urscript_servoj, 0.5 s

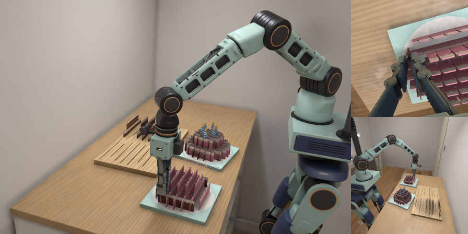R joints -53 55 -15 76 16 51 39, 464 419 72, 0 1 -100, -8 -100 -1, 10. Torso joints 432. Base. Camera 212 1281 669, 24 -90 -37, -96 -28 6
servoj([-0.9236, 0.9616, -0.2603, 1.3231, 0.2797, 0.8872, 0.6758])
rq_move(236)
set_torso([0.432])
set_base([0.000, 0.000, 0.0000])

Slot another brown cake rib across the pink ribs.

servoj([-0.9282, 0.9479, -0.2636, 1.3094, 0.2749, 0.9143, 0.6847])
